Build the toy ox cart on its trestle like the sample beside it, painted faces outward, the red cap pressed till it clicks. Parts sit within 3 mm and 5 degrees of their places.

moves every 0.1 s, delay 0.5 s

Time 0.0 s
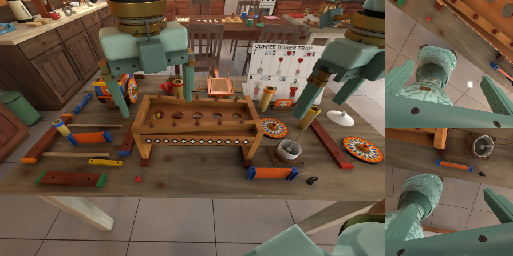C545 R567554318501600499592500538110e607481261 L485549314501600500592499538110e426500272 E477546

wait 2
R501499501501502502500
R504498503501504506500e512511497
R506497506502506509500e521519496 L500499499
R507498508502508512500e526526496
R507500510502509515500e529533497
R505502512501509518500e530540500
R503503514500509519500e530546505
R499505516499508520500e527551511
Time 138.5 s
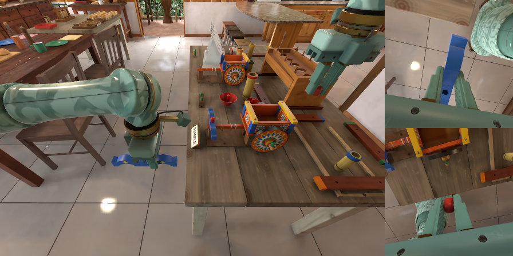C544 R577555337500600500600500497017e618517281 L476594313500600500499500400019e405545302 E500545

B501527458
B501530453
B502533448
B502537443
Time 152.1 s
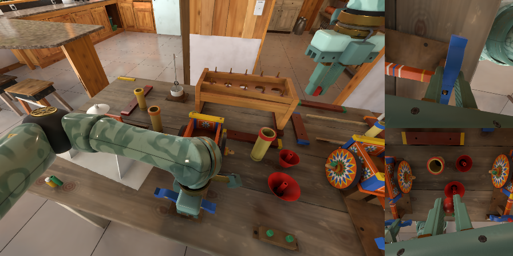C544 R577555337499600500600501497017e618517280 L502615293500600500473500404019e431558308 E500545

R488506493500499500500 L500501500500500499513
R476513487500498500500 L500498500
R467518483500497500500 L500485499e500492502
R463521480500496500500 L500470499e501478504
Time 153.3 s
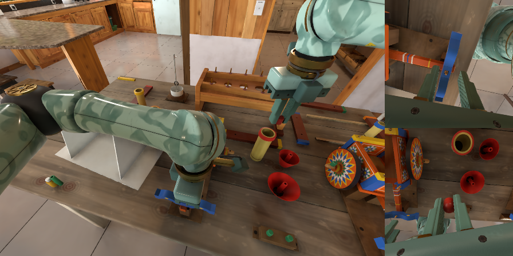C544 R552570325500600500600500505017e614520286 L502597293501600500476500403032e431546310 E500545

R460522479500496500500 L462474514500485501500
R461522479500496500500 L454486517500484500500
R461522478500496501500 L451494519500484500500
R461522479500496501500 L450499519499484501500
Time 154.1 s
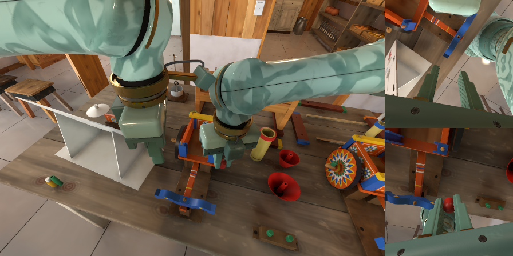C544 R518590306501600500598499518017e591524302 L483564300501600500509500400032e413517301 E500545

R487507493 L451500520500484501500
L452500518500484501500
L459500515500487501500
R501500499500499500500 L469500512500490501500
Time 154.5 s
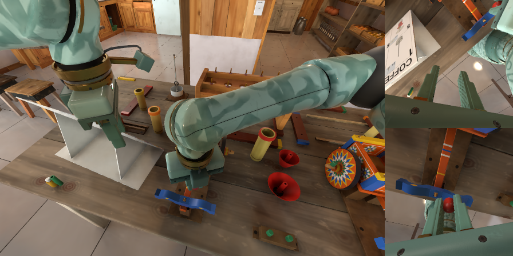C544 R501599297501600500597499524017e572530309 L461563309501600500533499406032e394519291 E500545

L483501507
L494501503501498501500
R501499500
hold
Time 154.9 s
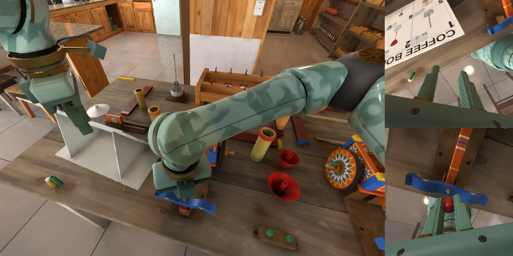C544 R496602294500600500597500525017e565532310 L440563317501600499555499416032e381523280 E500545

hold
hold
hold
R501499500
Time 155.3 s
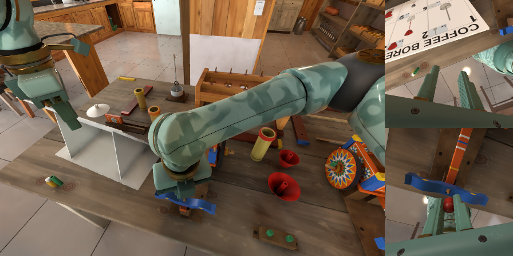C544 R496602294500600500597500526017e565532310 L434563320501600500561500421032e378524276 E500545

hold
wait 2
R499508500500501500500 L500499499
R497515500
R498515500500501500500
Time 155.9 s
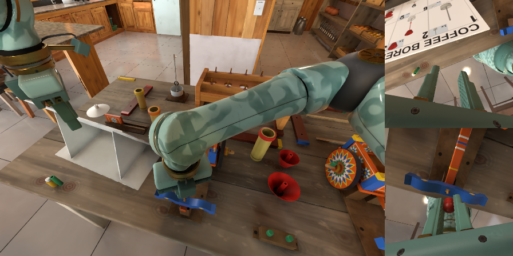C544 R496602294500600500597500526017e565532310 L434563320500600500561500421032e378524276 E500545

R499511500
R500508500
R500507500
R500507500
R500507499
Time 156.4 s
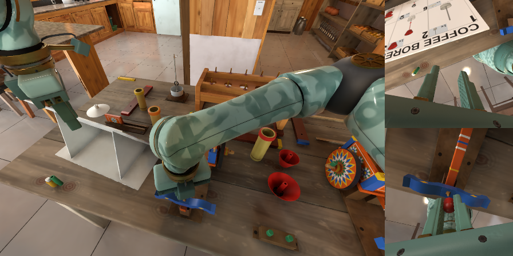C544 R496605295500600499597500525017e564535310 L434563320500600500561500420032e378524276 E500545

R500504499
R500501499
R500500499
hold
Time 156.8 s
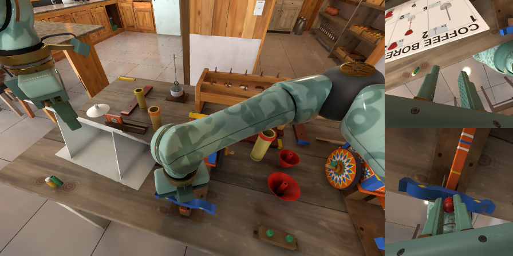C544 R496610295500600500597500524017e564538310 L434563320500600500561500420032e378524276 E500545

R500500499499500500511
hold
hold
R500499500
R500497500
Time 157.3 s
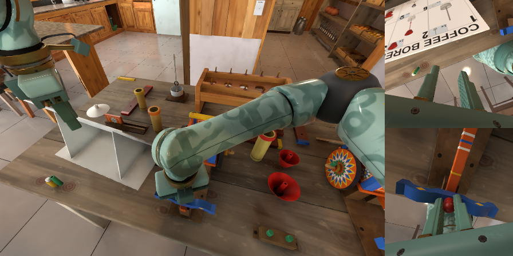C544 R496612295500600500597500524017e564539310 L434563320500600500561500421032e378524276 E500545

R500488500501500500500
R501481499e501488499
R501486499
hold
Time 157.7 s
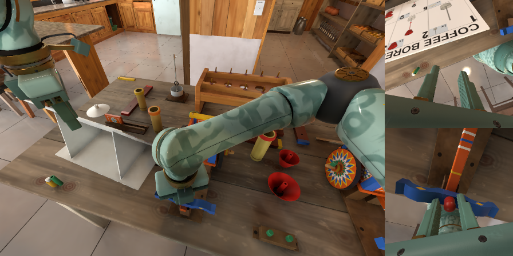C544 R496612295500600499597500524028e564539310 L434563320500600500561500420032e378524276 E500545

hold
R500500500500500500472
R500499499
hold
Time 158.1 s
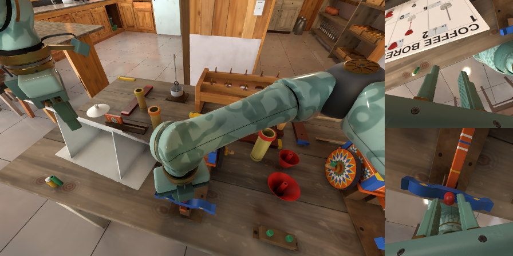C544 R496607295500600500597500524028e564536310 L434563320500600500561500421032e378524276 E500545

hold
R500501500
R500503500
R500505499
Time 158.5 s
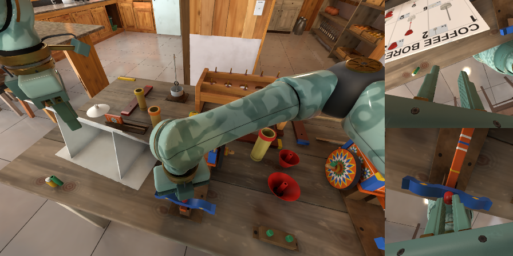C544 R496606295500600500597500524000e564536310 L434563320500600500561500420032e378524276 E500545

R500506499
R500508499
R500510500
R500512500500500500500
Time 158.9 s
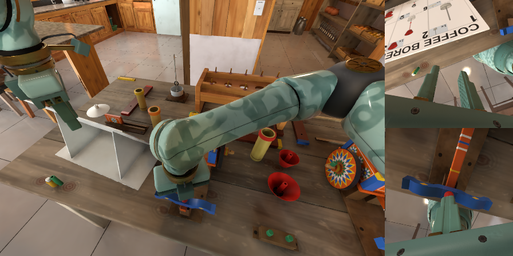C544 R496607295500600500597500524000e564536310 L434563320500600500561500420032e378524276 E500545

R500513500
R501512500
R501505500
R500497500500500500528
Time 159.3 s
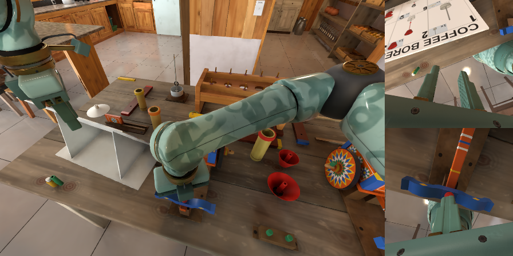C544 R495608295500600500597500524000e564537310 L434563320500600500561500421032e378524276 E500545

R500496500
hold
hold
R500501499
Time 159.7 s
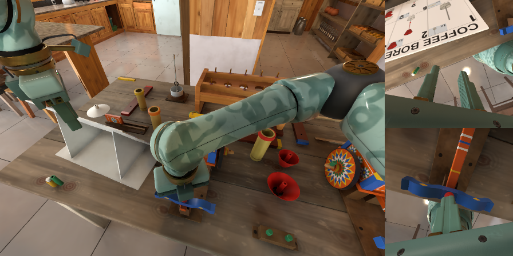C544 R496608295500600500597500524000e564537310 L434564320500600500561500420032e378524276 E500545

R500510499
R500517499
R500513500
hold
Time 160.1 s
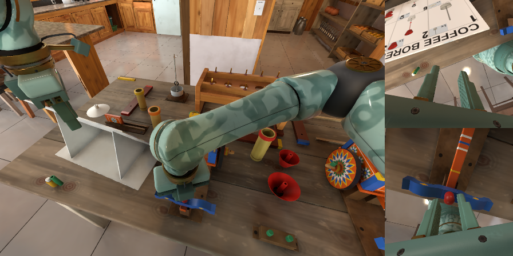C544 R496607295500600500597500524028e564535310 L434563320500600500561500421032e378524276 E500545

hold
R501499499500500500472
hold
hold
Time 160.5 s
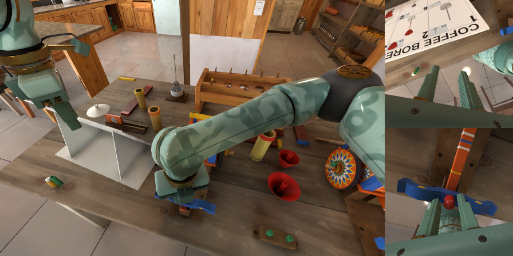C544 R496611295500600500597500524028e564538310 L434563320500600500561500421032e378524276 E500545

R500500500
hold
R500498500
R500496500
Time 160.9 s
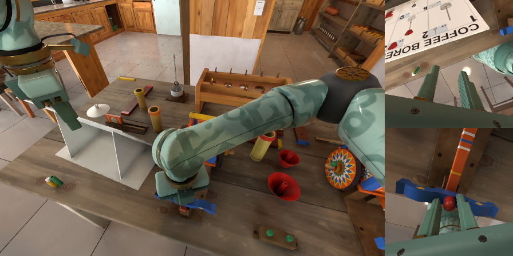C544 R496612295500600500597500524017e564539310 L434563320500600500561500420032e378524276 E500545

hold
hold
hold
R500501500
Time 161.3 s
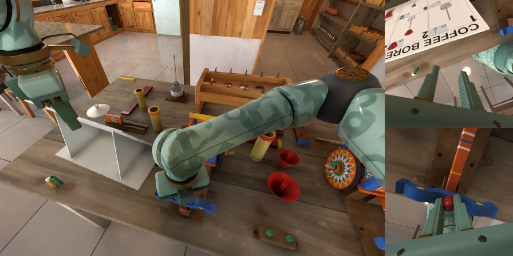C544 R496612295500600500597500524017e564539310 L434563320500600500561500421032e378524276 E500545

R500502500
hold
hold
hold
R500500500500500500514 L507491500
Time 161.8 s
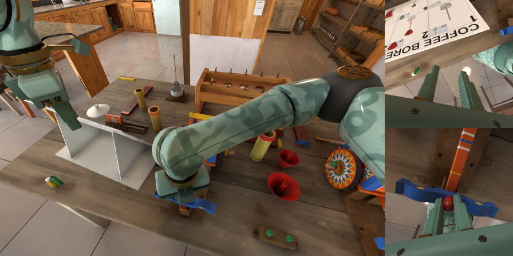C544 R496611295500600500597500524017e564539310 L434563320500600500561500420032e378524276 E500545

R501497500 L516484500500499500500
R502484500e503491500 L531488501500498500500
R504471500e507483499 L543496501500498500500
R516468505 L548499501500497500500
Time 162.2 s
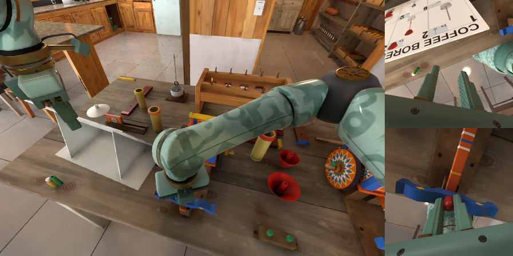C544 R496612295500600500597500524017e564539310 L434563320500600500561500420032e378524276 E500545

R530469510 L549500500500497500500
R540473512 L550501500500497500500
R544475514 L548504501
R545476514 L541516501501498499500e529505521
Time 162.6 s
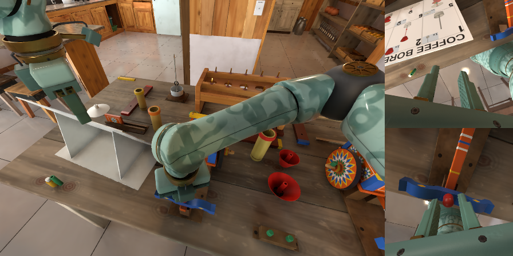C544 R496607295500600500597500524031e565537310 L444559320500600500562500422032e382520280 E500545

R544476514 L532530500501498499500e523517520
R544476515 L518539500500498499500e511526515
R545476515 L506543500
R545476515 L501539499
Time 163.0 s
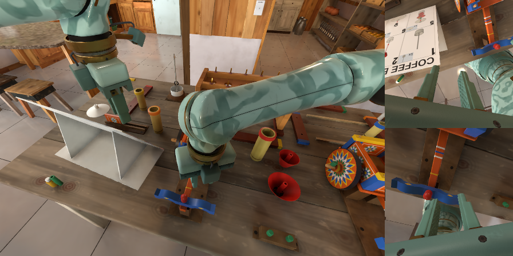C544 R510594299499600500597501524031e578528307 L465559321499600499565500424032e397514291 E500545

R545476515e533499474 L500530499501499500500
R545476515 L500515499
R545476515 L500504499
R545476514
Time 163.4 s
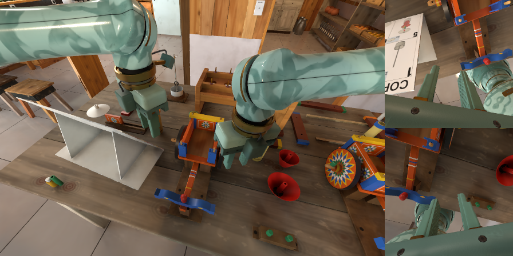C544 R529584306499600500597501524031e599523298 L476574321500600499568500426032e407520300 E500545

R543477513
R537481512
R529485510
R516492506
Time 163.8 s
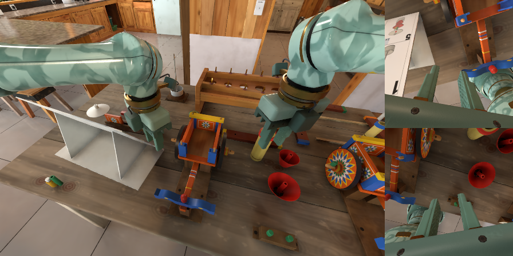C545 R549573313499600500597501524031e614522286 L477584321500600500568500427032e407528301 E500545

R505497502
hold
R500500499500500499500
hold
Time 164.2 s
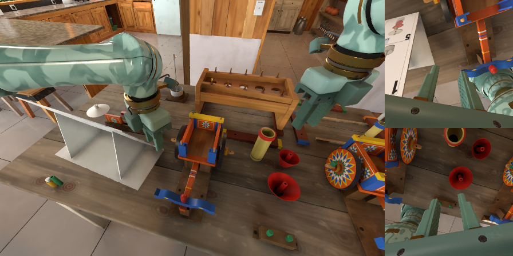C544 R568563319499600500597501524031e624521275 L477584321500600500568500427032e406528302 E500545

B500502495
B499505484
B499509472
B499513461
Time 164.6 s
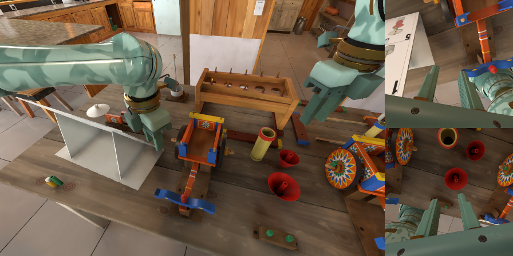C544 R569562319500600500597500524031e624521274 L477584321500600500568500427032e407528302 E500545

B499517452
B499520443
B499522436
B499523430
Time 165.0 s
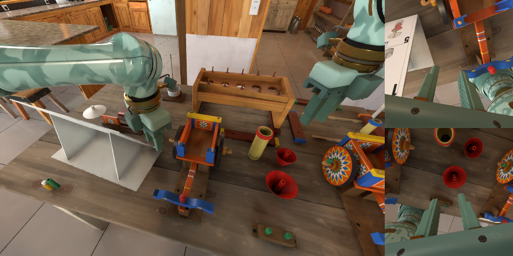C545 R569562319500600500597500524031e623521276 L477584321500600500568500427032e406528300 E500545

B499524426
B499526424
B499526424
B499525425
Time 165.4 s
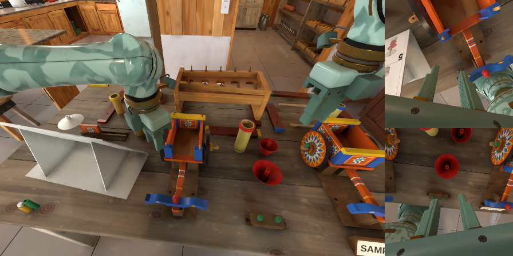C544 R569562319500600500597500524031e623521278 L477584321500600500568500427032e406528299 E500545

B499524428
B499523432
B499521438
B499518447
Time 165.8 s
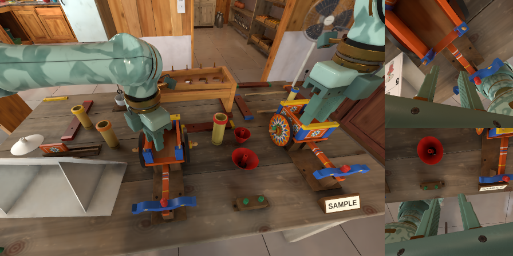C544 R569562319500600500597500524031e623521278 L477584321500600500568500427032e405528299 E500545

B499515456
B500511466
B500508477
B500504489
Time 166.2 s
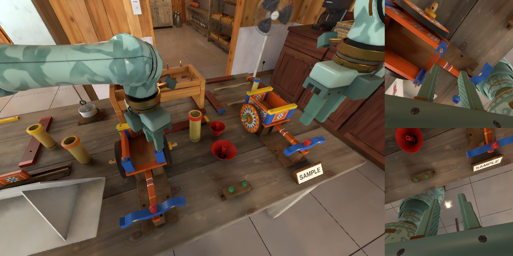C544 R569562319500600500597500524031e623521278 L477584321500600500568500427032e406528299 E500545

hold
hold
hold
hold
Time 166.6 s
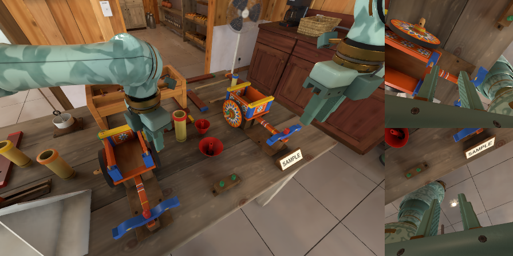C544 R569562319500600500597500524031e624521276 L477584321500600500568500427032e406528301 E500545

L502501499500500500528
L513506499
L525511499
L535516499
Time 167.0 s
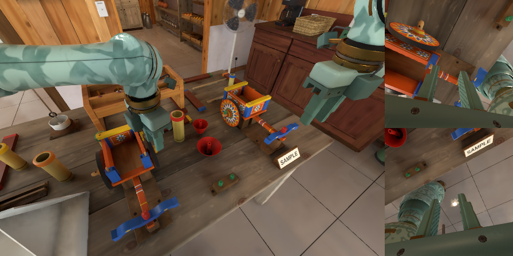C544 R569562319500600500597500524031e624521274 L477584321500600500568500427032e406528302 E500545

L541519498
L543520497
L543520498
L543521498
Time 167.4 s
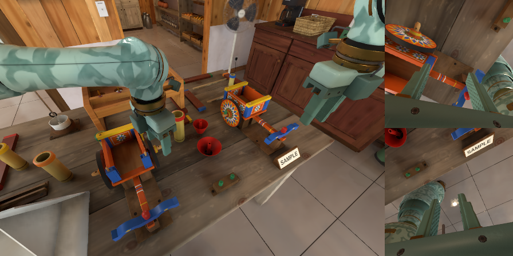C544 R569562319500600500597500524031e624521275 L481586321500600500568500427060e409529303 E500545

L544521498
L544521498e542520501
L543521498
L540524498
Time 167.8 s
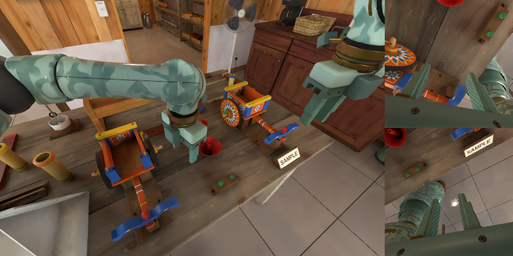C544 R569562319500600500597500524031e624521274 L499594320499600499568500427060e425533308 E500545

L533527498
L520527499
L507525500
L500515500
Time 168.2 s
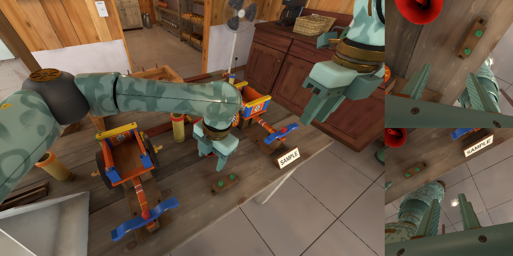C544 R569562319500600500597500524031e624521274 L518604319499600499568500427060e444540310 E500545

hold
hold
hold
L494507492501501499474
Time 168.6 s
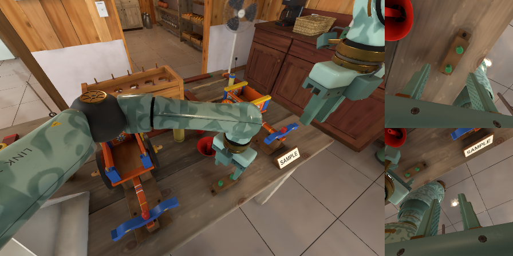C544 R569563319500600500597500524031e623521275 L530616318499600499569500427060e458549308 E500545

L489515486
L491520488
L496521494
L499519498
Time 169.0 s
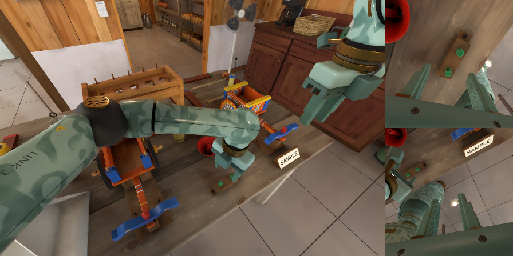C544 R569563319500600500597500524031e624521275 L529618318500600500568500427060e459551308 E500545

L500514500
L499507499
hold
hold
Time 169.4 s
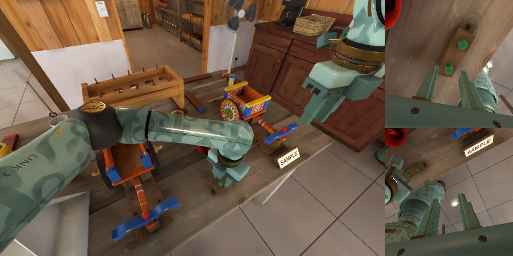C544 R569563319500600500597500524031e624521275 L526625314501600501568500427034e455555308 E500545

L500499500500500500466
hold
hold
hold
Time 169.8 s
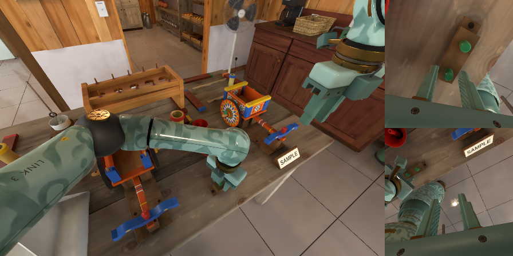C544 R569563319500600500597500524031e624521274 L526631314501600501568500427034e455559307 E500545

hold
hold
R492511501500500500529 L500487499
R483524503 L500474499
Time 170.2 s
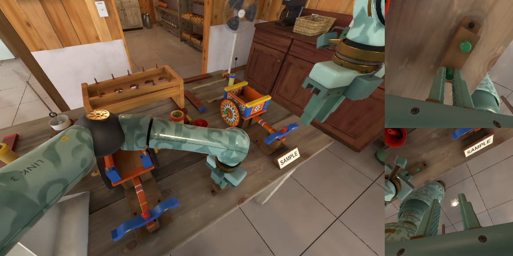C544 R569563319500600500597500524031e624521275 L526630314501600501568500427012e455559307 E500545

R477532504 L500469500499500501500
R475536505500501500500 L497469500
R473538505 L486470500
R472538505 L474471501500499500500
R472538505 L463471502
R473539504 L456471503
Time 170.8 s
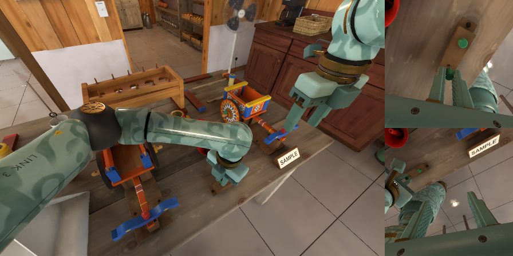C544 R563572321500600500597500524060e621524279 L526621314500600500568500427012e455553308 E500545

R473539504501501501500 L454471503
R473539505 L454470502
R476540505 L454470502e457484492
R480539504 L454471503e458485489
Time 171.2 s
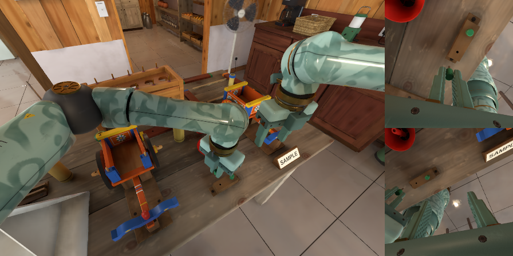C544 R552587323501600499597499524060e616529287 L518610314500600500568500427012e448545310 E500545

R488534502 L454471503
R497527500 L454470502
R500515499 L455470502
R500505499 L455471502
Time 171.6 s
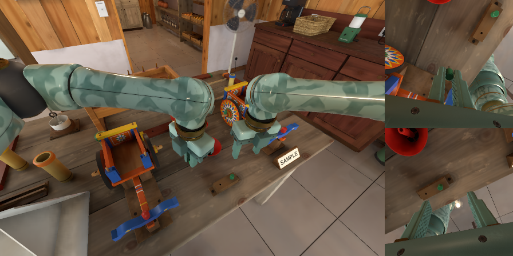C544 R541604325500600500597500523060e607538295 L498597316501600501568500427012e428535309 E500545

R500500500 L454471503
L453471503
L454471503
L454471502
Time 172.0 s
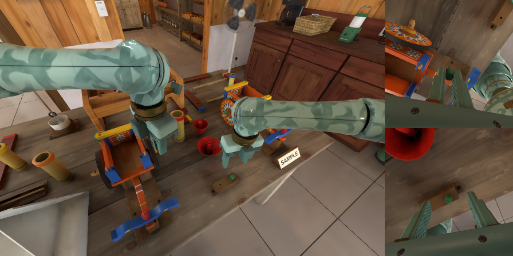C544 R537618325500600500597500523060e602547299 L478583317501600500568500427012e409528303 E500545

L454471503499500501500
L455472503
L462476502
L471481501
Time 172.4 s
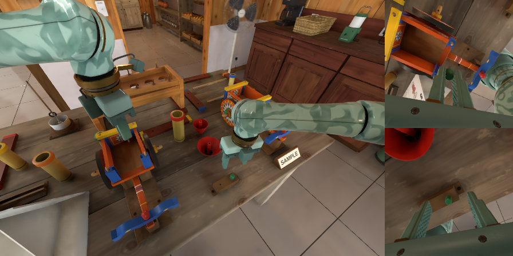C544 R536618325500600500597500523060e602548299 L458571318501600500568500427012e393522291 E500545

L483489501
hold
hold
hold
